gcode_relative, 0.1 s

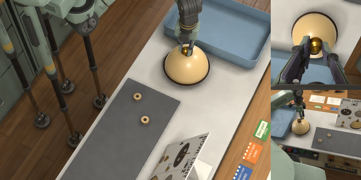R 662 73 1016, 0 0 -100, -98 -20 0, 24. Camera 1048 -917 2452, -28 44 -86, 87 49 -4

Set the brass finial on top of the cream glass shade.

G91 G1 X-0.7 Y9.0 Z-3.5 A0.0 B-0.1 C1.6 S0.0
